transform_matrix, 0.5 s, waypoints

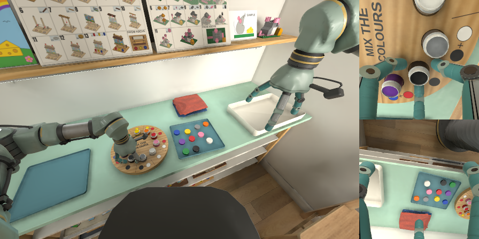R 423 -306 1114, 0 0 -100, 0 100 0, 142, tips 0 -82 147, 71 41 147, -71 41 147. L 420 229 822, 0 0 -100, -53 -85 0, 45, tips 0 30 146, 26 -15 147, -27 -16 146. Base. Camera 108 -1 1381, 72 -1 -69, -1 -100 0
right matrix: -1.000 0.000 -0.002 0.423 0.000 1.000 0.001 -0.306 0.002 0.001 -1.000 1.114; gripper: 0.142; thumb: 0.000 -0.082 0.147; index: 0.071 0.041 0.147; middle: -0.071 0.041 0.147
left matrix: 0.849 -0.529 -0.002 0.420 -0.529 -0.849 0.000 0.229 -0.001 0.001 -1.000 0.822; gripper: 0.045; thumb: 0.000 0.030 0.146; index: 0.026 -0.015 0.147; middle: -0.027 -0.016 0.146
base: 0.000 0.000 0.000

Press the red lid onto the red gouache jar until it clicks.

right matrix: -1.000 0.000 -0.003 0.423 0.000 1.000 0.000 -0.306 0.003 0.000 -1.000 1.114
left matrix: 0.830 -0.558 -0.004 0.424 -0.558 -0.830 0.000 0.231 -0.003 0.002 -1.000 0.857; gripper: 0.048; thumb: 0.000 0.032 0.146; index: 0.027 -0.016 0.147; middle: -0.028 -0.016 0.146
